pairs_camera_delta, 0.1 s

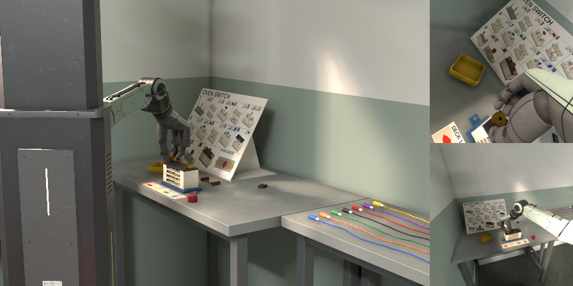R -141 41 2199, 0 98 19, 54 -16 83, 31, tips 19 31 149, 31 81 150, 8 81 149, -13 48 79. Base. Camera 545, 0 -98 -19

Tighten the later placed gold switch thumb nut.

position x=+1 y=+0 z=+0 rotation rx=-0.1 ry=-13.3 rz=-2.6 grip=+1 thumb thumb_x=+0 thumb_y=+0 thumb_z=+0 index index_x=-1 index_y=-1 index_z=+0 middle middle_x=+0 middle_y=+0 middle_z=+0 ring ring_x=+0 ring_y=+0 ring_z=+0 | base forward=+0 left=+0 turn_left=+0.0
